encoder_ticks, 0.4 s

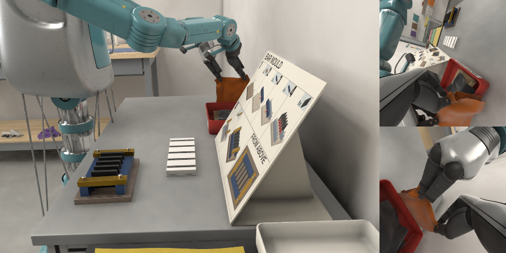R joints 65 9 -63 59 66 -47 -62, 625 9 144, 50 -2 -86, 1 100 -2, 0, tips 16 36 125, 17 50 125, 6 45 63. L joints 60 24 -69 90 57 -47 -42, 538 8 143, 50 -2 -87, 1 100 -1, 0, tips 15 -38 124, 17 -52 126, 7 -45 63. Torso joints 372. Base. Camera 431 -1169 383, -1 94 -34, 100 -1 -3
2785,2150,1332,2718,2803,1510,1337,0,16,36,125,17,50,125,6,45,63,2726,2325,1259,3068,2702,1513,1573,0,15,-38,124,17,-52,126,7,-45,63,372,0,0,2048

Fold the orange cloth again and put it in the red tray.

2771,2195,1338,2749,2809,1502,1322,0,19,70,108,23,18,106,6,45,63,2720,2273,1253,3026,2683,1530,1578,0,19,-69,109,23,-20,107,7,-45,62,372,0,0,2048
